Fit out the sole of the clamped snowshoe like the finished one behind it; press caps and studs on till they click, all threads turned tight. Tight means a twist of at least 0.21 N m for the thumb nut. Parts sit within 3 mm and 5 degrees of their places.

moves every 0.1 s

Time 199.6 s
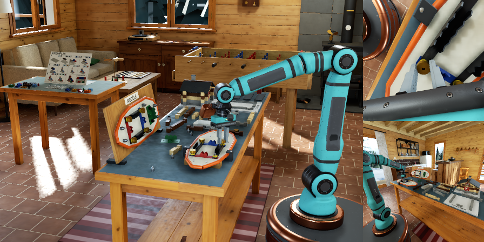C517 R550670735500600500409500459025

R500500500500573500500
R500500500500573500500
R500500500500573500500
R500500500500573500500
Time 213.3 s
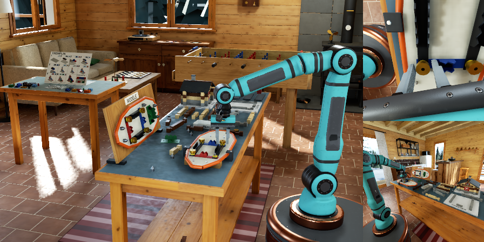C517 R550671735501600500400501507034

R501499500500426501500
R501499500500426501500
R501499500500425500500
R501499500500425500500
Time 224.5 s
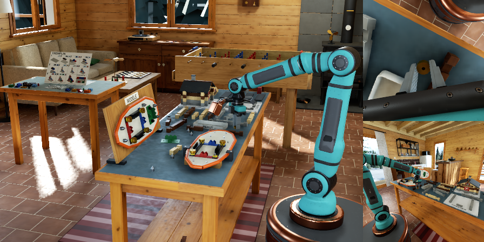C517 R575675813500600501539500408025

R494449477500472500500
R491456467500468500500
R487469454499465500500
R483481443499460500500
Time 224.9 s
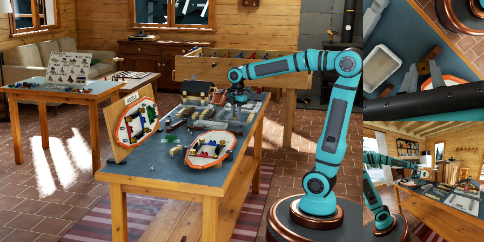C517 R573662806500600501564501423025

R479490430499453500500
R476496421499446500500
R474498415499441500500
R474499413499438500500
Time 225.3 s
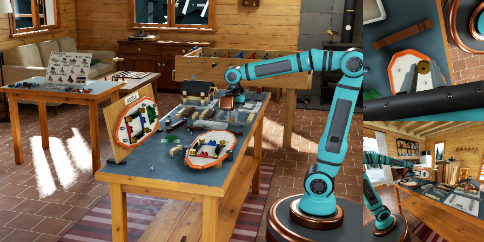C517 R566659785500600501594500465025

R474499412499437500500
R474500412499436500500
R474500412499436500500
R473500412499436500500
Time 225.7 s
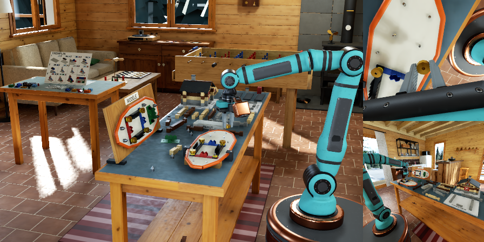C517 R557658753500600501591500542025

R474500412499437500500
R473500412499439500500
R474500413499441499500
R474500414499445499500
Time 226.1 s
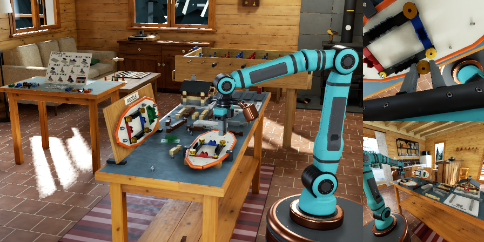C517 R548658726500600501543500590025

R476500421499451500500
R479500430499459500500
R484500445499469500500
R488500459500478500500
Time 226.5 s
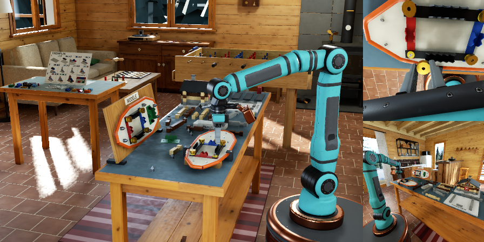C517 R541659702500600500495500600025

R493500476500487500500
R497499488
hold
hold
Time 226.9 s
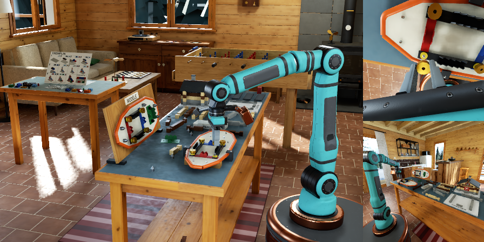C517 R539659696500600501484499599025

hold
hold
hold
R501499502
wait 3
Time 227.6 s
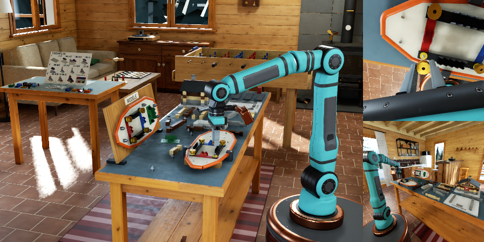C517 R539659696500600500484500599025

hold
R500507501
R500515501
R500523501
R500524501
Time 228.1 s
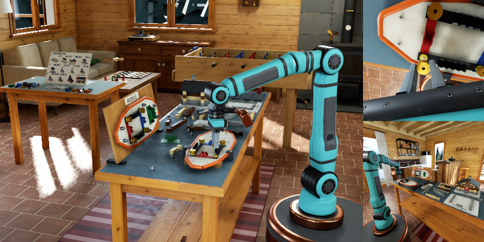C517 R539663696500600500484500599025

R501519501
R500512501
R501509501
R501508501
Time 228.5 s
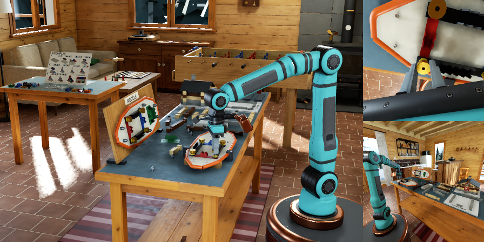C517 R539668696500600500484500599025

R501507501
hold
R501501501500500500500
hold
hold
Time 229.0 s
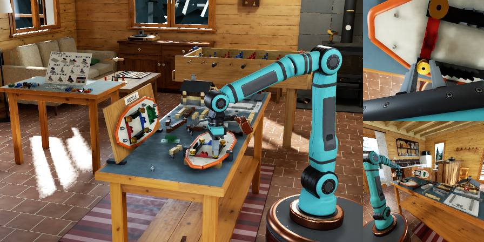C517 R539670696500600500484500599025

R501500501500522500500
R501500501500545500500
R501500501500564500500
R501500501500570500500
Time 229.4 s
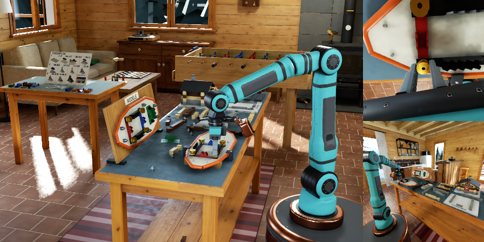C517 R539670696500600500520500598025

R501500501500572500500
R501500501500572501500
R501500501500573501500
R501500502500573501500
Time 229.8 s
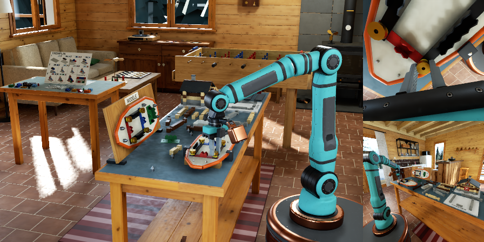C517 R539670696500600500578500562025

R501500501500573500500
R501500501500573500500
R501500501500572500500
R501500501500572501500
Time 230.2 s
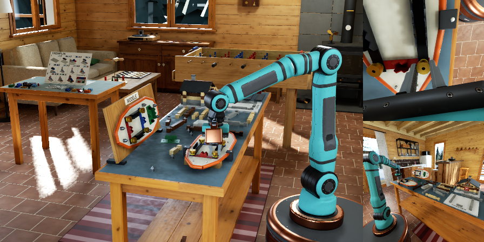C517 R539670696500600500599500486025

R501500501500573501500
R501500501500573500500
R501500501500573500500
R501500501500573500500
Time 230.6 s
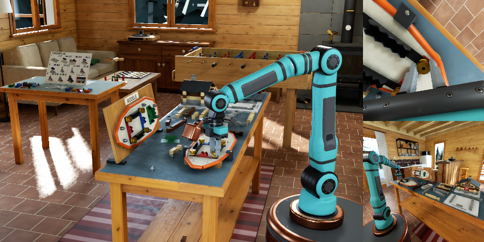C517 R539670696500600500550500414025

R501500501500573500500
R501500501500573500500
R501500501500572500500
R501500501500572500500
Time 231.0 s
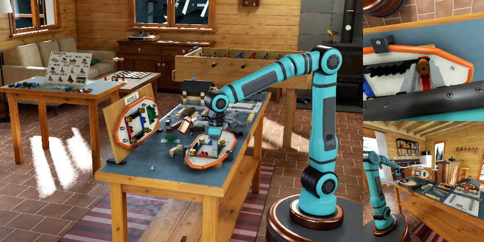C517 R539670696500600500472500404025

R501500501500573500500
R501500501500573500500
R501500501500573500500
R501500501500573500500
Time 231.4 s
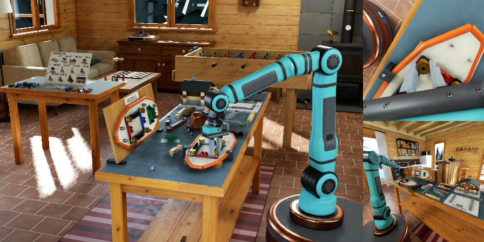C517 R539670696500600500412500453025

R501500501500573500500
R501500501500573500500
R501500501500573500500
R501500501500572500500
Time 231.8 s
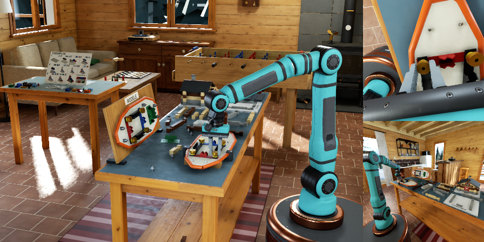C517 R539670696500600500405500532025

R501500501500565500500
R501500501500549500500
R501500501500532500510
R501500501500516500509
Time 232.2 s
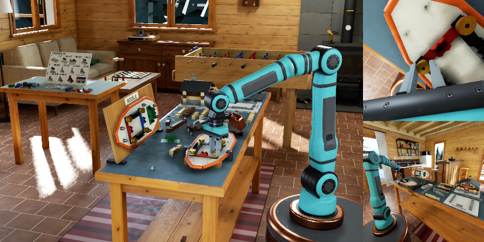C517 R539670696500600500440500580033

hold
hold
R501499501500490500500
R501499501500468500500
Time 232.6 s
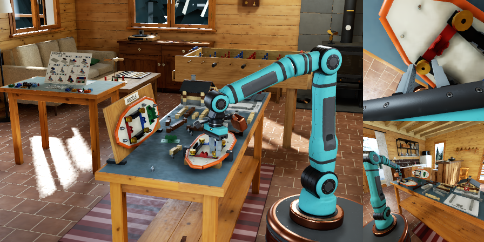C517 R539671696500600500444500583034

R501499501500446500500
R501498500500432500500
R501498500500427500500
R501498500500426501500
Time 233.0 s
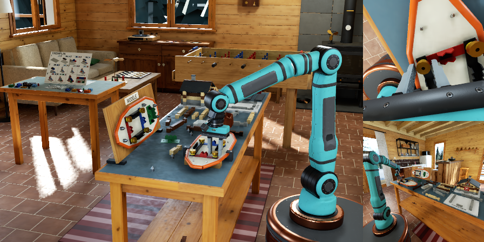C517 R539670696500600500405500532034

R501499501500426501500
R501499501500426501500
R501499501500425500500
R501499500500425500500
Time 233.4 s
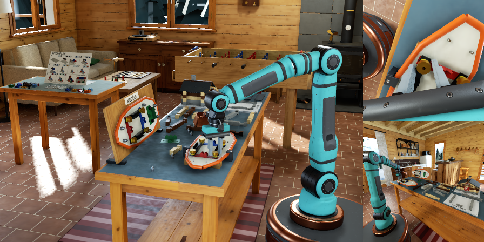C517 R539670697500600500413500451034

R501499500500425500500
R501499500500426501500
R501499501500426501500
R501499501500426501500
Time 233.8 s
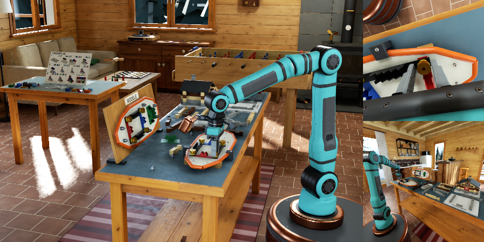C517 R539671696500600500477500403034

R501499501500425500500
R500498500500425500500
R500498500500425500500
R500499501500426500500
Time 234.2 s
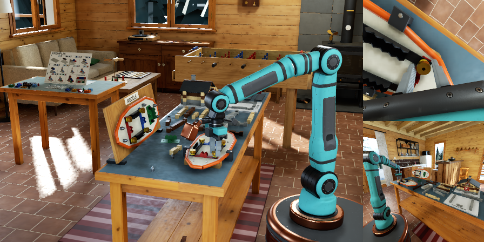C517 R539670696500600501557501418034

R501499501500426500500
R501499501500426500500
R501499500500426499500
R501499500500426499500
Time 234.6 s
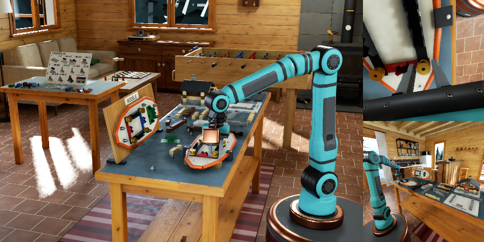C517 R539671696499600500597501476034

R501499500500425499500
R501499501500432500500
R501498501500448500500
R500499501500467500466
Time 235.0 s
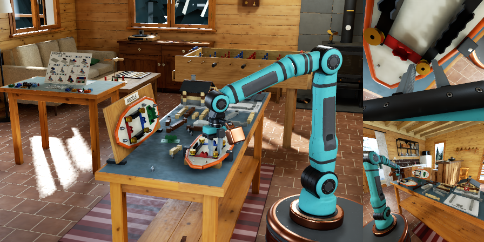C517 R539671697499600500581501559034

R500499500500483500500
hold
R501499501
hold
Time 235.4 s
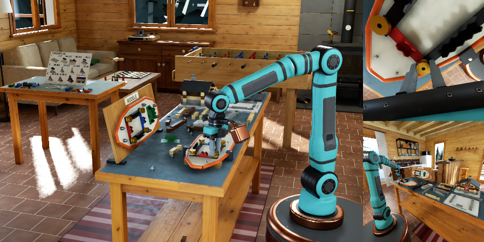C517 R539670696499600500571501570025

hold
R501499501500523500500
R501499501500546500500
R501499501500566500500
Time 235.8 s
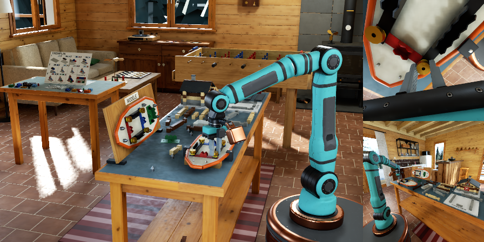C517 R539670696499600500588500548025

R501499501500573500500
R501499501499575500500
R501499501499575500500
R501499501499574500500
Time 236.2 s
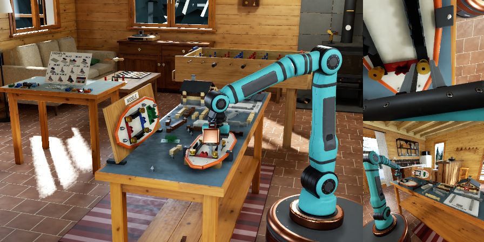C517 R539670696500600500595500468025

R501499501500574500500
R501499501500574500500
R501499501500575500500
R501499501500575500500
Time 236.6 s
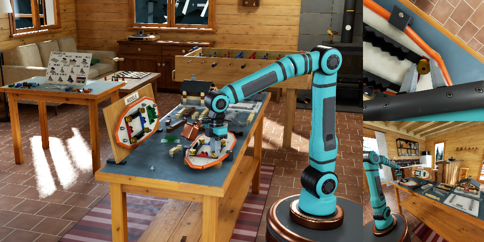C517 R539671696500600500540500408025

R501499501500575500500
R501499501500574500500
R501499501500574500500
R501499501499574500500
